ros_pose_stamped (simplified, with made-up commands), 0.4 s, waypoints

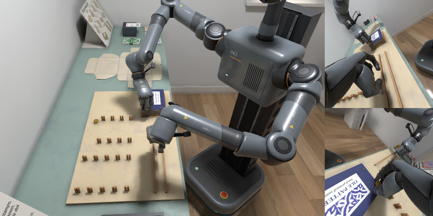R 429 -277 74, -1 0 -100, 25 97 0, 13, tips 17 32 123, 25 62 125, 6 62 125, -13 42 58. L 537 -36 79, -2 0 -100, 36 93 -1, 12, tips 17 -26 107, 26 -67 109, 6 -44 74, -13 -40 67. Base. Camera 924 459 814, -48 -59 -65, -80 60 3
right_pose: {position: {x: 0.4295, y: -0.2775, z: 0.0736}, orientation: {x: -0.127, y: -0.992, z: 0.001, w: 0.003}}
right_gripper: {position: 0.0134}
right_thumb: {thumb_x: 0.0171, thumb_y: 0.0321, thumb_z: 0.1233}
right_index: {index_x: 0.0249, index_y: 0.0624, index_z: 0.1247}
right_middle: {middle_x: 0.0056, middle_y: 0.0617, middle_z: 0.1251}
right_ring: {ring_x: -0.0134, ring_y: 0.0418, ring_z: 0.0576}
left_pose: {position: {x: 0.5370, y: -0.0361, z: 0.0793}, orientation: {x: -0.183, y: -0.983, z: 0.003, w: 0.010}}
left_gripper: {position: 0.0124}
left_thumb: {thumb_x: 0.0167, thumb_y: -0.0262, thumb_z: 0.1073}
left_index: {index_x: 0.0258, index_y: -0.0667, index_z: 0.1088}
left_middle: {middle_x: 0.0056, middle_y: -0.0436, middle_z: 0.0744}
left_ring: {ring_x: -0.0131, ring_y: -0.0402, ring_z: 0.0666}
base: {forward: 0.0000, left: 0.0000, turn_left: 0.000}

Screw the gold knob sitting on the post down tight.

right_pose: {position: {x: 0.4298, y: -0.2773, z: 0.0734}, orientation: {x: -0.225, y: -0.974, z: -0.001, w: -0.002}}
right_gripper: {position: 0.0168}
right_thumb: {thumb_x: 0.0170, thumb_y: 0.0297, thumb_z: 0.1235}
right_index: {index_x: 0.0249, index_y: 0.0635, index_z: 0.1247}
right_middle: {middle_x: 0.0056, middle_y: 0.0627, middle_z: 0.1251}
right_ring: {ring_x: -0.0135, ring_y: 0.0409, ring_z: 0.0577}
left_pose: {position: {x: 0.5375, y: -0.0365, z: 0.0790}, orientation: {x: -0.183, y: -0.983, z: 0.003, w: 0.010}}
left_thumb: {thumb_x: 0.0168, thumb_y: -0.0256, thumb_z: 0.1073}
left_index: {index_x: 0.0253, index_y: -0.0668, index_z: 0.1087}
left_middle: {middle_x: 0.0056, middle_y: -0.0436, middle_z: 0.0745}
left_ring: {ring_x: -0.0132, ring_y: -0.0404, ring_z: 0.0663}
